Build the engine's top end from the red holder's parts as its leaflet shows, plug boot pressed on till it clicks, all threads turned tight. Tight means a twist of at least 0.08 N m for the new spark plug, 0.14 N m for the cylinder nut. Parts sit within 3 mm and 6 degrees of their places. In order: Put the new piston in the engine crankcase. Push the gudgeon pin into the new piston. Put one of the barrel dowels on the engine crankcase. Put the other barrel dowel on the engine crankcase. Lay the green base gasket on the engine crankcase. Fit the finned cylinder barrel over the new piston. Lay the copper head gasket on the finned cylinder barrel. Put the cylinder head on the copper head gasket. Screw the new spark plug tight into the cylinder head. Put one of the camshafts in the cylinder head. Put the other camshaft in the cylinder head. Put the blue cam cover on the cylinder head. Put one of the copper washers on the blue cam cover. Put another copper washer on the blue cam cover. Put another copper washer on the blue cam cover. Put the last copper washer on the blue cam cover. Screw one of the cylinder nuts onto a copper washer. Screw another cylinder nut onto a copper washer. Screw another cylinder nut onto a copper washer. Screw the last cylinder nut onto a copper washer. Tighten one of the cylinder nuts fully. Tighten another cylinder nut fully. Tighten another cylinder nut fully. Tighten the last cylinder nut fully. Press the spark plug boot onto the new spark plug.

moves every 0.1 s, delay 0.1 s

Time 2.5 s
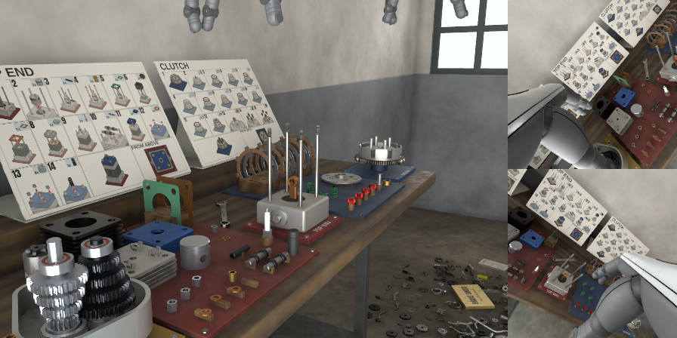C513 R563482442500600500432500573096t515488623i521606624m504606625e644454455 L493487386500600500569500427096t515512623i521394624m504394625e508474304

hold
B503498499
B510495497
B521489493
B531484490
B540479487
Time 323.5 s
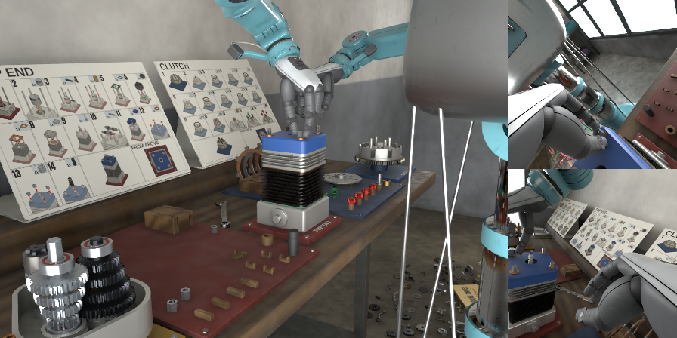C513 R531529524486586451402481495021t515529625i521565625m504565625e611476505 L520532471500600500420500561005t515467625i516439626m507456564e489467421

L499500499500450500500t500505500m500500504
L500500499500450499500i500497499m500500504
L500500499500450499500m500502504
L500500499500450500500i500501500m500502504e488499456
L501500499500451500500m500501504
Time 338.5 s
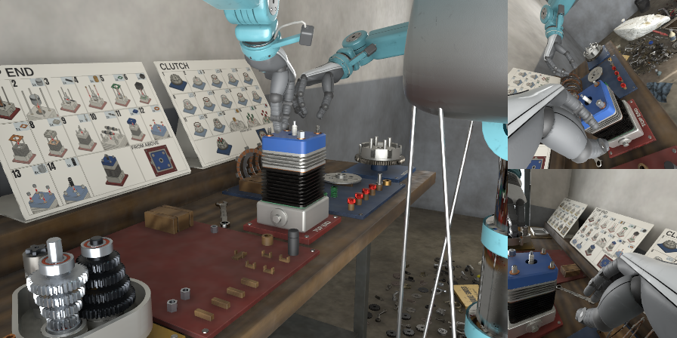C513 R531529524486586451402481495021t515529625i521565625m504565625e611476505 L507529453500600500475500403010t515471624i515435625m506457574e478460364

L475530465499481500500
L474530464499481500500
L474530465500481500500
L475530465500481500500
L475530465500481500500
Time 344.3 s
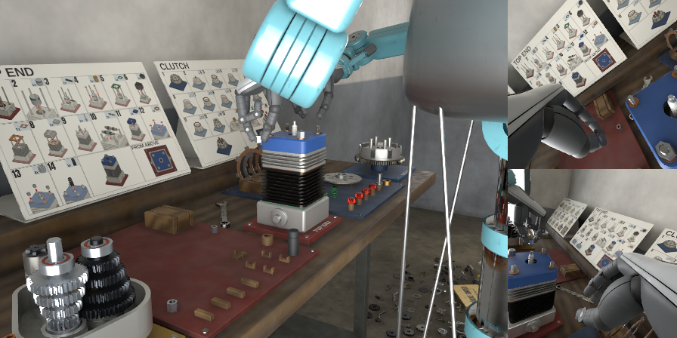C513 R531529524486586451402482495021t515529625i521565625m504565625e611476505 L502530468500600500594499465000t515463624i516441625m507455563e512498392

L520480542500487500500e519496560
L520489541500487500500e523493554
L520501539500488500500e525492546
L516510533500490501500
L512513525500492501500
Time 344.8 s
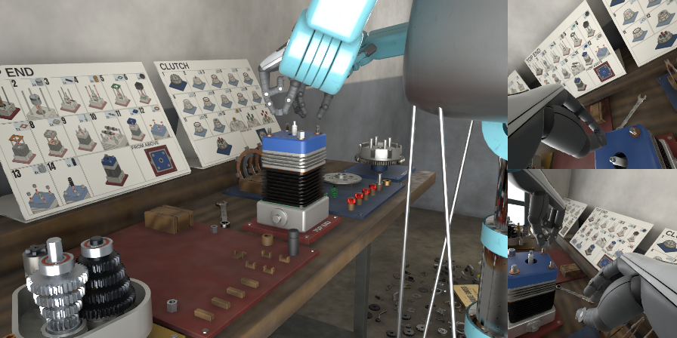C513 R531529524486586451402481495021t515529625i521565625m504565625e611476505 L512524490500600499599499488000t515463624i516441625m507455563e524495419

L507510515501495500500
L503505506
hold
hold
hold
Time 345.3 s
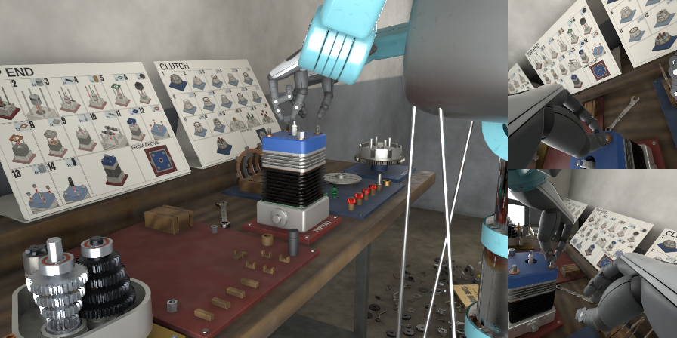C513 R531529524486586451402481495021t515529625i521565625m504565625e611476505 L515527495500600500600500494000t515463624i516441625m507455563e527494423

R500499500 L500499500
Re503507501 Le498503502
Re506514501 Le497508503
Re508520502 Le497512504
Re508521503 Le500515505
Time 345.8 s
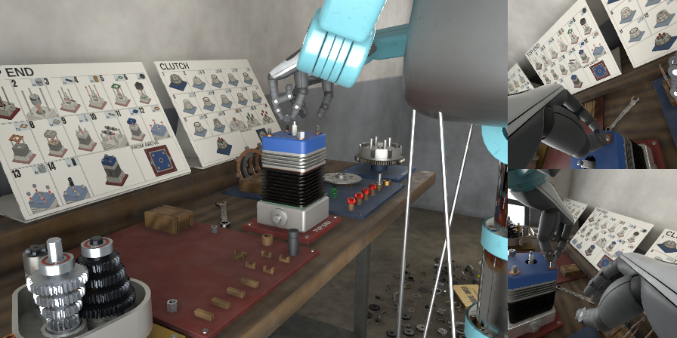C513 R531529524486586451402481495021t515529625i521565625m504565625e613481505 L515527495500600500600500494000t515463624i516441625m507455563e526497424

Re507521503 Le510519505
Re506518503 Le519519504
R500500500e504514503 L500501500e519516503
R500500500e502509502 L500501500e512510503
Le506504501
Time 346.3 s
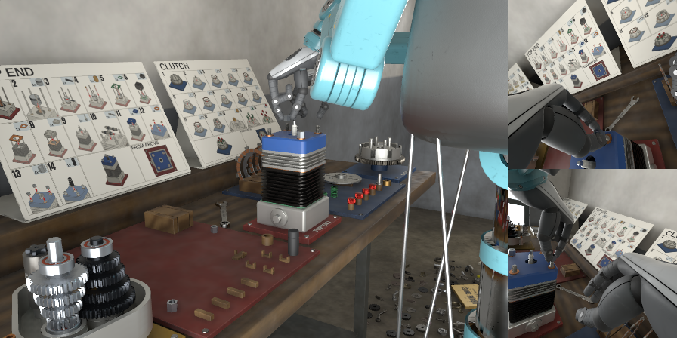C513 R531529524486586451402482495021t515529625i521565625m504565625e616490506 L515527495500600500600500494000t515463624i516441625m507455563e533506426

hold
L500500500
hold
hold
L500501500
L500503499e496501498
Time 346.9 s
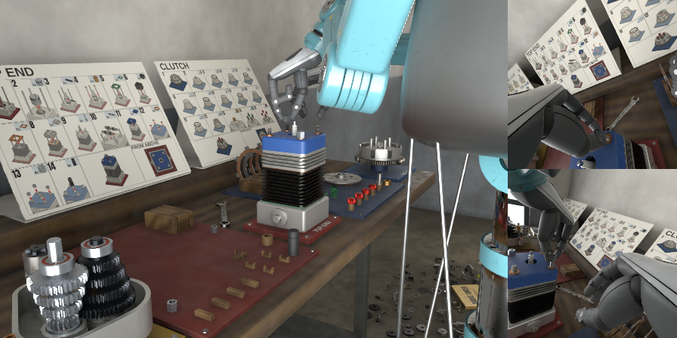C513 R531529524486586451402481495021t515529625i521565625m504565625e616490506 L515527495500600500600500494000t515463624i516441625m507455563e533506425

L500505499501500500500e494501497
L500506500e494501497
L500506500e494500498
L500505500e494500499
L500504500e495500499
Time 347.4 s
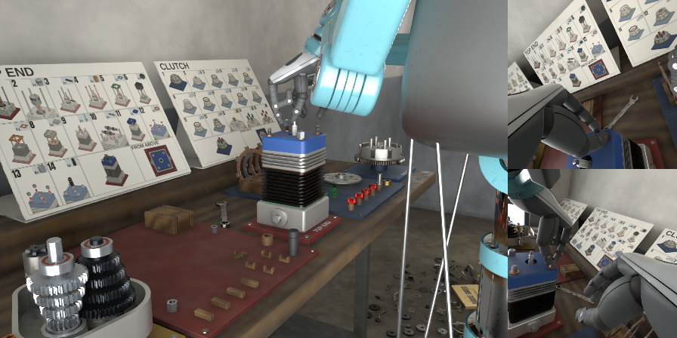C513 R531529524486586451402481495021t515529625i521565625m504565625e616490506 L515530495500600501600500494000t515463624i516441625m507455563e530506424

hold
hold
L500501500499504500500t501486495i502513495e492498499
L500500501498509500500t502485495i503514495m500500499e484498497
L500500501499517500500
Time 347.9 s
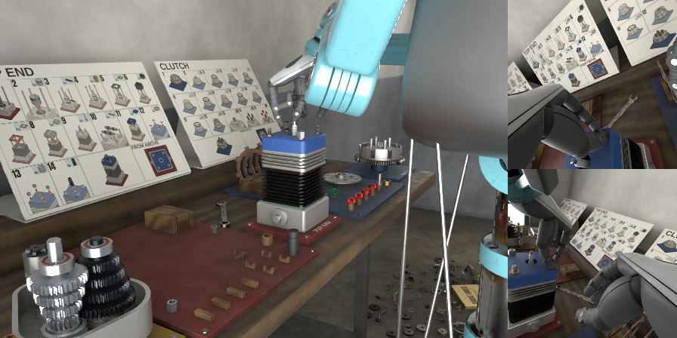C513 R531529524486586451402481495021t515529625i521565625m504565625e616490506 L515531495500600500599500490000t515463624i516441625m507455563e526505424

L500500500500526500500
L500501500500538499500e471502473
L500501501500548499500
L500501500500552499500
L500501500500553500500
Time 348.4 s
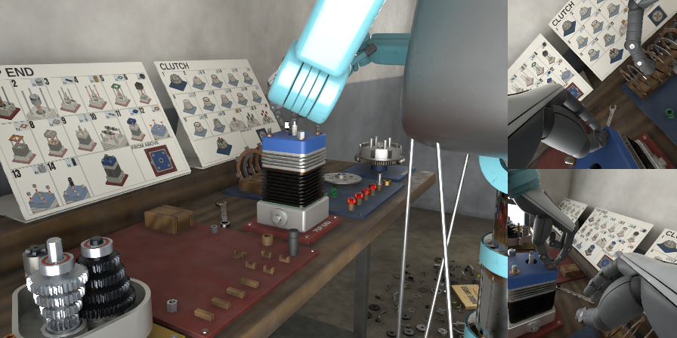C513 R531529524486586451402481495021t515529625i521565625m504565625e616490506 L515531495500600499573499431000t515463624i517441625m507455562e510505410

L500501500500554499500
L500501500500554499500e460477483
L500501500500553499500
L500501500500553499500
L500501500500553499500
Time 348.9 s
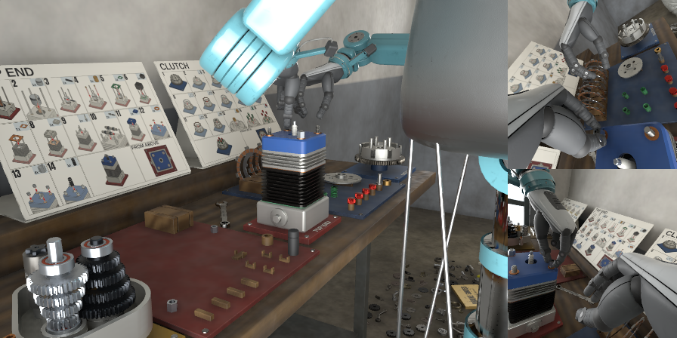C513 R531529524486586451402481495021t515529625i521565625m504565625e616490506 L515531495499600499482499402000t515463624i517441625m507455562e491494403

L500501500500553499500
L500501500499553499500
L501501500499554499500
L501501499500554499500t503486495i501515495
L501500499500554500500
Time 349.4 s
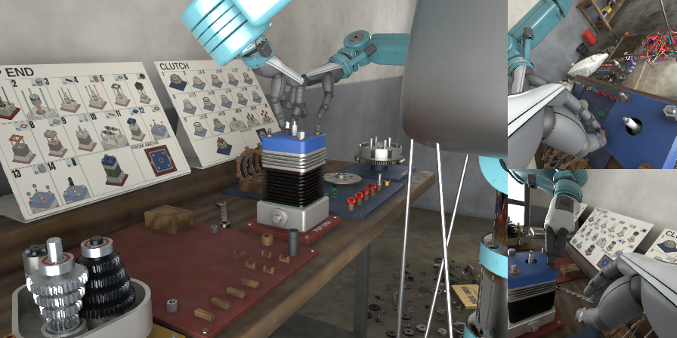C513 R531529524486586451402481495021t515529625i521565625m504565625e616490506 L514531495500600500408500461000t515463624i517441625m507455562e491483421

R500500500 L501501500500554500500
L500501500500554500500
L500501500500554501500
L501501499500553501500
L501501499499553501500e546474538
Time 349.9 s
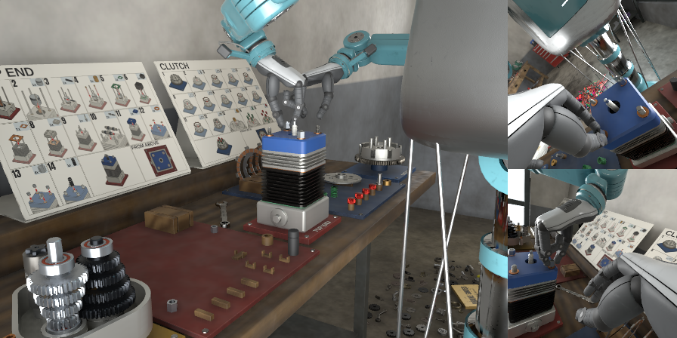C513 R531529524486586451402481495021t515529625i521565625m504565625e616490506 L515531495501600500418500557000t517463624i516441625m507455562e508470447

L500501500500550501500
L499500500500531501500
L499501500500512500500t501484494i502513495
hold
L499501500500500501500
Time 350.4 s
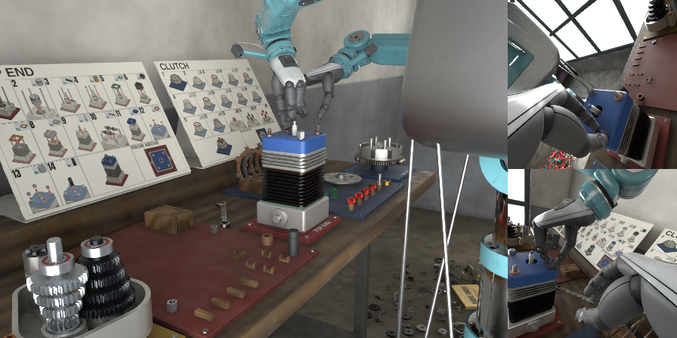C513 R531529524486586451402481495021t515529625i521565625m504565625e616490507 L515531495501600499462501593001t517464624i516442625m507455562e520465454

hold
hold
L499500499500498500500t501488496i502511496
L499500499500495500500t500496499i500504499
L499501500500489500500t500501500i500499500
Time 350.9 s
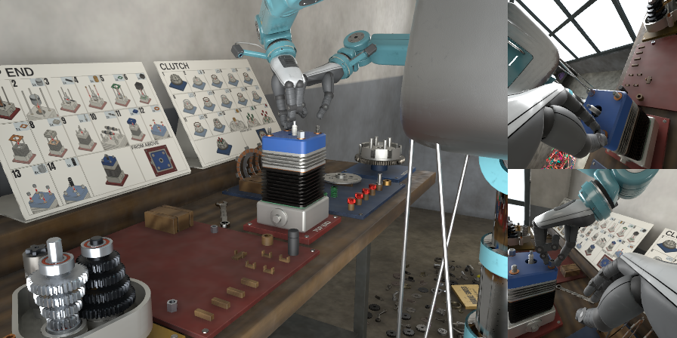C513 R531529524486586451402481495021t515529625i521565625m504565625e616490507 L515531495500600499460501592001t516464624i516441625m507455562e519465454

L499501500500480500500i500498500e486499493
L499501500501465500500t501502500i500498500
L499501499501453500500t501502500i500498500e448507470
L499500499500446500500t501506500i500495500m500500502
L501500499500445499500t499506500i499495500
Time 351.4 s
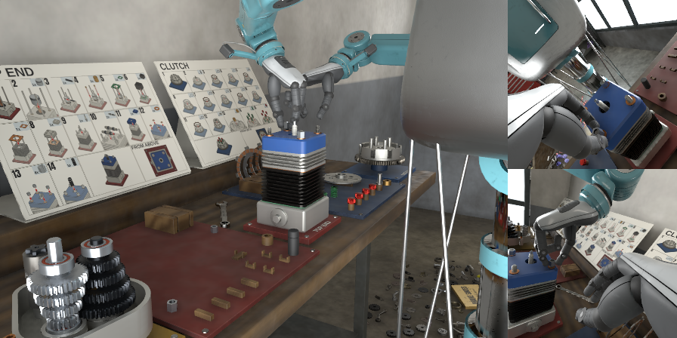C513 R531529524486586451402481495021t515529625i521565625m504565625e616490506 L514531495499600500416499554006t516467624i516437626m507455562e500467442

L501499500501445499500m500500505
L500499500501444499500t499502500i500499500m500501508
L500499499501444499500i500501500
L501499499501445499500m499499504
L501499500501450499500m499500502
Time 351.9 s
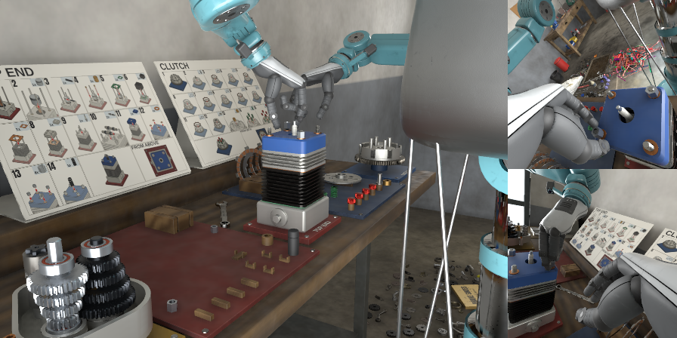C513 R531529524486586451402481495021t515529625i521565625m504565625e616490506 L514531495499600499410498457012t516472624i515433626m507456571e482474416

L501499500501455499500m500500502e486495473
L501499500501458499500m500501503
L502499500500458499500m500500502
L502500500500458500500
L501500501500454500500
